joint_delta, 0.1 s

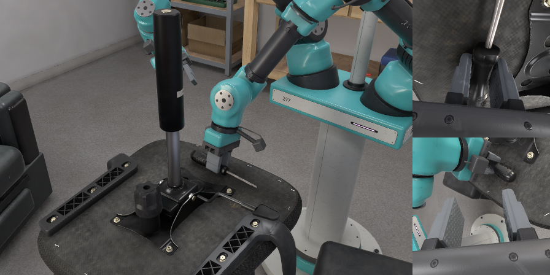R joints 8 32 99 48 50 99, 605 -220 978, 22 79 -57, 69 -54 -47, 49. L joints -26 58 103 -55 27 -12, 643 -61 812, 21 -3 -98, 98 5 20, 25. Camera 1319 519 1450, -63 -57 -53, -67 74 0

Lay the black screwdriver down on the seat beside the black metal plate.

L503504501490496509476
